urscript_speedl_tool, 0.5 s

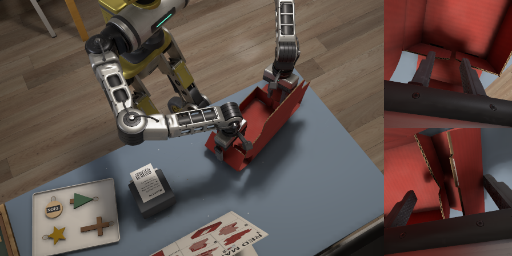R 94 1174 556, 7 100 0, -66 4 -75, 110. L 265 1155 735, -1 98 -18, -75 11 65, 42. Base. Camera 1235, -3 88 47, 100 4 0

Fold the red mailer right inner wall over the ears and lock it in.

speedl(in_tool([-0.001, -0.078, -0.065, 0.43, 0.18, -0.03]), a=5) # right
rq_move(0) # right
speedl(in_tool([0.000, 0.000, 0.000, 0.00, 0.00, 0.00]), a=5) # left
rq_move(156) # left
set_base([0.000, 0.000, 0.000])
